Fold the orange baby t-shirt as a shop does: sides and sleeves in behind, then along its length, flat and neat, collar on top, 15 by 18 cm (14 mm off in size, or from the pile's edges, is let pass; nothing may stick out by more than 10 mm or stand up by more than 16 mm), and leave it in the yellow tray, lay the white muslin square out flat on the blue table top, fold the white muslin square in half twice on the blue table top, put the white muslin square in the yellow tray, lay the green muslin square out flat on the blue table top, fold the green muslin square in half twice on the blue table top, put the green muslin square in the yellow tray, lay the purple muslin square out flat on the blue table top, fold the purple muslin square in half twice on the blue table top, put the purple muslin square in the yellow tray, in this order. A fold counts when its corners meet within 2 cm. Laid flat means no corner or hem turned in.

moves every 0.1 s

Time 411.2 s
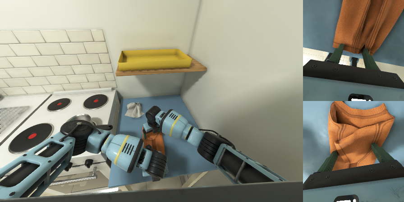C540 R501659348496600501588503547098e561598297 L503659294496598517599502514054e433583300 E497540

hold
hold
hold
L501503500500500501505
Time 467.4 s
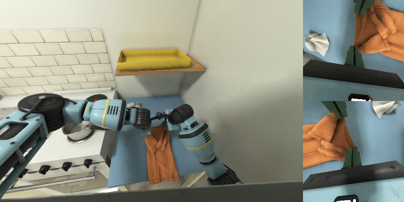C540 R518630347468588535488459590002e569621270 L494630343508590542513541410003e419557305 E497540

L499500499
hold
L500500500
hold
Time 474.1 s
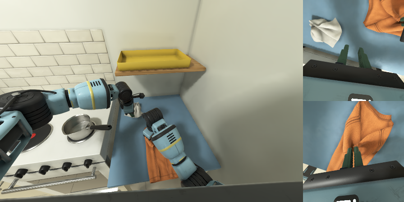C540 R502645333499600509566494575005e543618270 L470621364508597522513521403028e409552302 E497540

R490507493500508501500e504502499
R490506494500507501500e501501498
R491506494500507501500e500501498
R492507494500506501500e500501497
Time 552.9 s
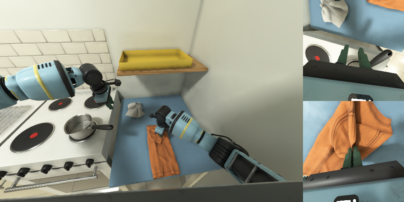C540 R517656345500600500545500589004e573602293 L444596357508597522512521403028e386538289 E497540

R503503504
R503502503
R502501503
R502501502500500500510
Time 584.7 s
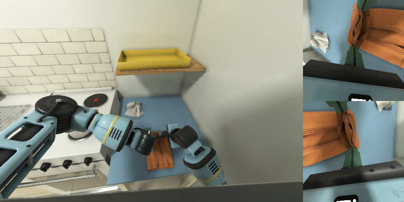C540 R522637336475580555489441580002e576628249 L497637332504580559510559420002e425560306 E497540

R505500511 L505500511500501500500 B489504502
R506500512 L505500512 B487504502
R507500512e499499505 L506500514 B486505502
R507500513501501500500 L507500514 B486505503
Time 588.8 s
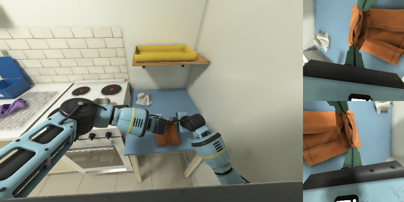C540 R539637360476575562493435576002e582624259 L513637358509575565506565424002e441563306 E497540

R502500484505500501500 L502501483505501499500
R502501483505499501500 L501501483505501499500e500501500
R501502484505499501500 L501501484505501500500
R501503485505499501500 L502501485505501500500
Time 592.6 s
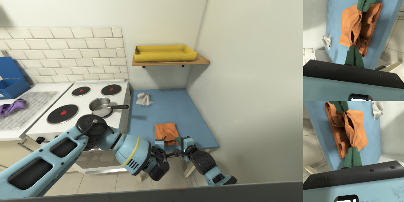C540 R541649335471552580496415553002e589627221 L515649333514552584505584447002e445578301 E497540

R500503499
R500501500
hold
L500500500
hold
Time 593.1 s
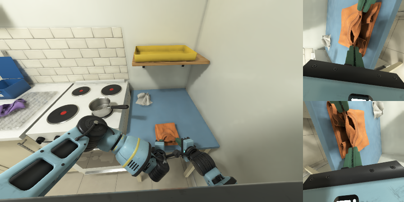C540 R541650335471552581496415553002e589627221 L515650333514552584505585447002e445579301 E497540

R501501499 L500502499
R501503499 L499503499
R500505498 L498504498
R500505498 L497505498
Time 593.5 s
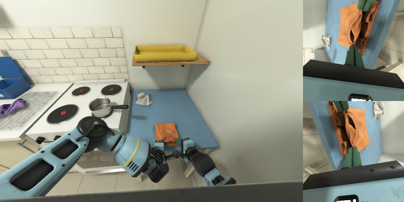C540 R541651334471552581496415553002e589626220 L515651332514552584505585447002e445580301 E497540

R500506498e496501496 L498506498
R501506498 L499506498e499508496
R500506498 L500506498e497511495
R500505499 L500505499e497510495
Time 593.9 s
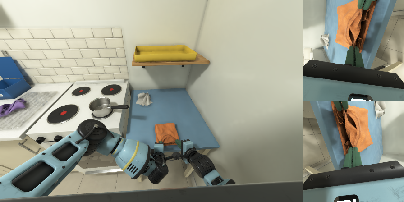C540 R541654334471552581496415553002e588627219 L514654332514552584505585447002e444583299 E497540

R500506499 L500506499e498508497
R500504499 L499504499
hold
hold
L500500500
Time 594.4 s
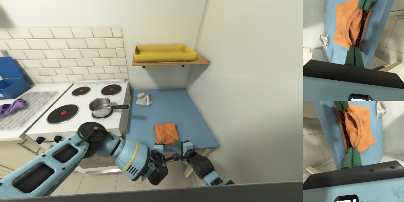C540 R541655333471552581496415553002e588627218 L514655331514552584505585447002e444585298 E497540

hold
R501500501500500500510 L500500500500500500510
R501499502500500500506 L500499501500500500506
R500498502 L500498502
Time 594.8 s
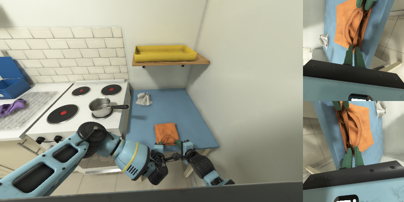C540 R541655334471552581496415553006e588627219 L514655332514552584505585447007e444585298 E497540

R499497502500500500505 L500497502500500500506
R499497501500500500510 L500497502500500500510
R500498501
R500499500 L500498501
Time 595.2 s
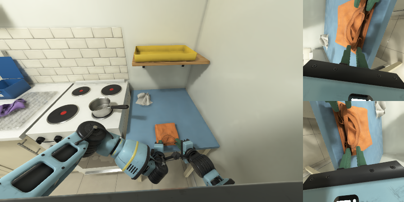C540 R541654335471552581496415553016e588627219 L514654332514552584505585447017e443584299 E497540

R500499499 L500498499
R500499497 L500499497
R501499494 L500500494
R501499491 L501499491
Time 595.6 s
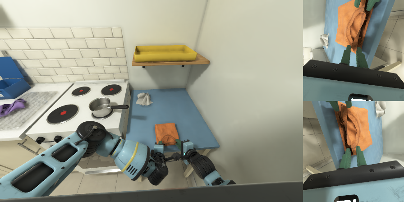C540 R541654333471552580496415553016e588626218 L514654331514552584505585447017e443584299 E497540

R501499489 L501499489
R501500489 L501499489
R501500490 L501500490
R501498491 L501499491
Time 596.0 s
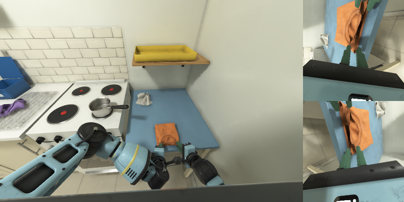C540 R541653328471552581496415553016e589625214 L515653326514552584505585447017e444586298 E497540

R501496492 L501497492
R501494494 L501494493
R500492495 L500491494e502494502
R500489495 L500488495
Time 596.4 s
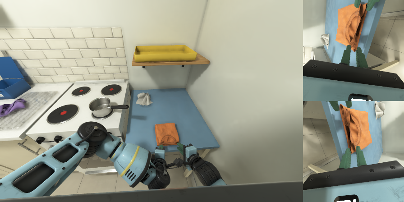C540 R541651326471552580496415553016e590625211 L515651323514552584505585447017e444585298 E497540

R500487496 L500487496
R501489496 L500489497
R500493498 L500493498
R500497499
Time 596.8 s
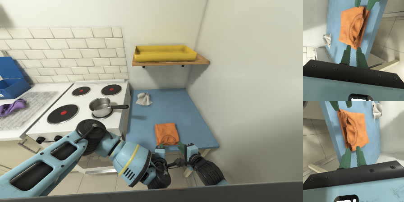C540 R542646324471552581496415553016e591624210 L515646322514552584505585447017e443583300 E497540

L500500500
hold
R500501500500500500503 L501500500500500500503
R499503501499500500500 L501502501499500500500
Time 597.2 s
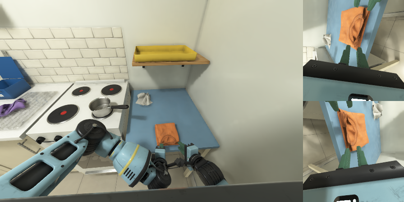C540 R542646324471552581496415553020e591624210 L515646322514552584505585447019e444583300 E497540

R498505501497500500500 L501504502497500500500
R498506502496500500500 L500506504496500500500
R497507502495500499504 L500507505495500500505
R497508503495500499500e495504508 L501507505495500500500
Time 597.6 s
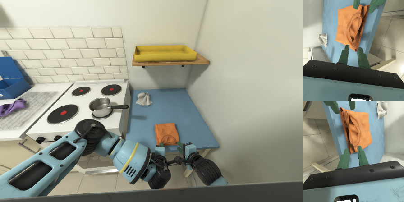C540 R540649325471557577495419558023e590625213 L515649324514557581505581442025e443583300 E497540

R497508504495500500500e495504509 L501507505495500499500
R497508505495500500500e496503510 L501507507495500499500
R497507506496500500500 L500506508496500500500
R498506507497500499500 L500506509
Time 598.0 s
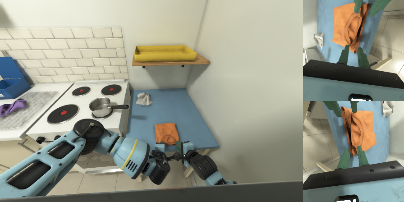C540 R539653328472562573495423563023e588626217 L516652327515562577505577437025e442582300 E497540

R499506508 L499506509498500500503
R499503509 L499503510
R499502510 L499502511
R499501510 L500501510
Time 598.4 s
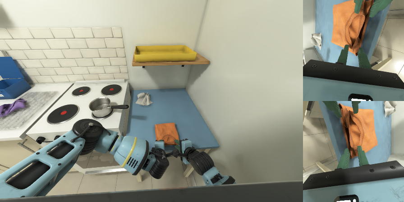C540 R539654331472563573494423564023e587627221 L515653331515563576505577436028e441582300 E497540

R500500510 L499500509
R500499508 L499500507e500496503
R499499507 L500500505
R499499505 L500499504
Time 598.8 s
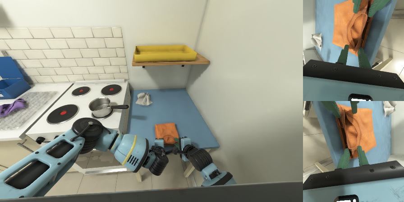C540 R539654334472563573494423564023e587627225 L515653334515563576505577436028e441581300 E497540

R500498504 L500497504
R500499503 L499499503
L500500501
hold
hold
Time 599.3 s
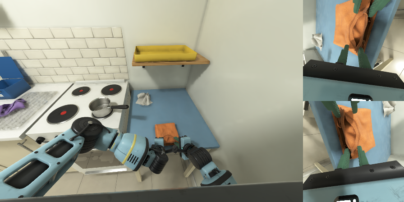C540 R539653336472563573494423564023e587628226 L515653335515563576505577436028e441581301 E497540

R500500500498500500500 L500501500497500500500
R500500500496500500500 L500501500494500499500
R500500501495500500500 L500500502491500499500
R500501501494500500500 L500501501489500499500
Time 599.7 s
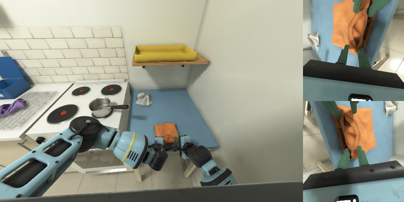C540 R539653336472566570494426567023e587628228 L515653335515569571506571430028e439579301 E497540

R500501501493500500500 L499501502488500499500
R500501501493500499500 L499501501487500499500
R500500501493500499500 L500500501487500499500
R500500500493500500500 L501501500488500499500e498490503
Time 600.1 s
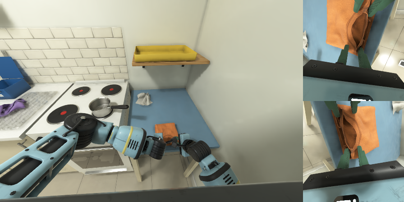C540 R539654336473573563494434574023e587628233 L515653335516580557507557418028e437577302 E497540

R501500500495500500500 L500501501490500499500
R501500501496500500500 L500500501492500499500
hold
hold
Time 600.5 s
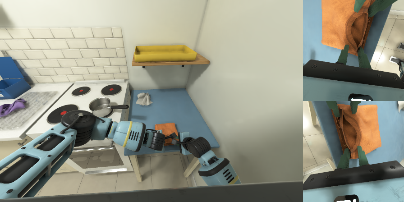C540 R539654336473576558494438578023e587627236 L515654336517586548508547412028e436574303 E497540

hold
hold
R500501499500500500497 L500501499500500500496
R500501498500500500493 L500501498500500500491
R500501498 L500501498
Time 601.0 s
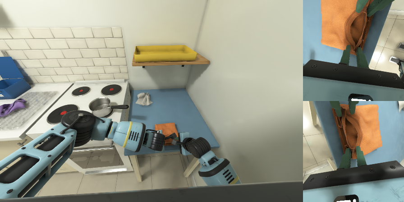C540 R539654336473577558494438578016e587627236 L515654335517586548508547412019e436574303 E497540

R500501499500500499496 L500501498500500500494
R500502499 L500502498
R500502498500500500496 L500501498500500500497
L500501498
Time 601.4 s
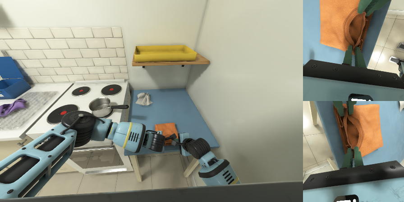C540 R539655335473577558493438578007e587627235 L515654335517586548507547412009e436575303 E497540

R500501498500500500497 L500501497500500500497
R500501498
R500501498 L501501498500500500495
R501501499 L501501498
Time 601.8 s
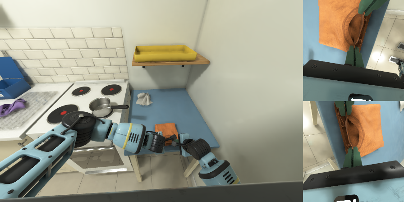C540 R539655334473577558494438578003e587627234 L515655333517586548507547412002e436575303 E497540

R501502498 L501502497
hold
hold
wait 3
L500499501
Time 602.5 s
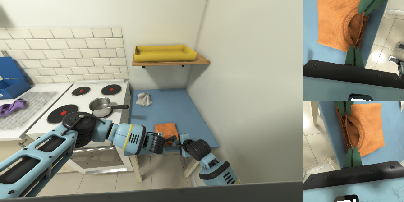C540 R539656334473577558493438578003e588627234 L515655333517586548507547412002e436576303 E497540

hold
hold
hold
R500498500 L500498500501500500500
R500495501501500500500 L500496500502500500500
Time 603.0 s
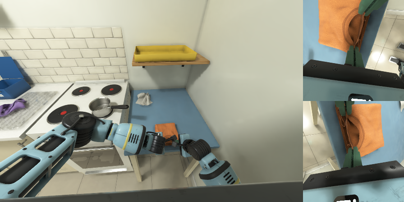C540 R539655334473577558493438578003e588627234 L515654333517586549507548413002e436575303 E497540

R500493501502500500500e498501498 L500494501503500501500
R500493500502500500500e498501497 L499493501504500501500
R499492500502500501500e499500497 L499492500505500500500
R499490501503500501500 L500491500506500500500
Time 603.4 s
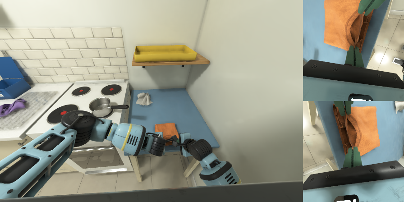C540 R539651335472574561494436576003e587628233 L515651334517582554507554416002e436574303 E497540

R499489500504500500500 L500490501507500501500
R500490500504500500500 L500490500507500501500
R500488500504500500500 L499489500507500501500
R499486500505500500500 L499488500507500500500
